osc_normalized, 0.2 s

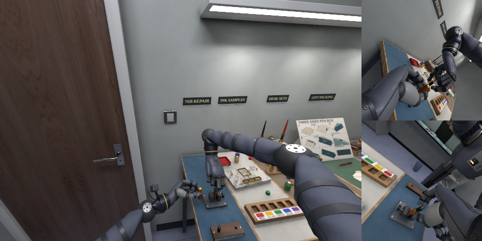R 531 -252 112, 0 1 -100, -100 6 0, 20, tips 15 29 124, 24 64 125, 6 64 125, -10 40 66, -22 39 60. L 519 -162 106, -29 -96 -5, -96 29 0, 12, tips 15 -32 124, 21 -58 125, 4 -59 125, -13 -57 121, -27 -55 109. Base. Camera 142 -16 592, 92 -17 -36, -18 -98 0

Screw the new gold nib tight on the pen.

[0.006, 0.000, 0.000, 0.007, 0.004, 0.177, 0.58, 0.000, 0.000, 0.000, 0.000, 0.000, 0.000, 0.000, 0.000, 0.000, 0.000, 0.000, 0.000, 0.000, 0.000, 0.000, 0.000, 0.000, 0.000, 0.000, 0.000, 0.000, 1.00, 0.000, 0.000, 0.000, 0.000, 0.000, 0.000, 0.000, 0.000, 0.000, 0.000, 0.000, 0.000, 0.000, 0.000, 0.000, 0.000, 0.000, 0.000]
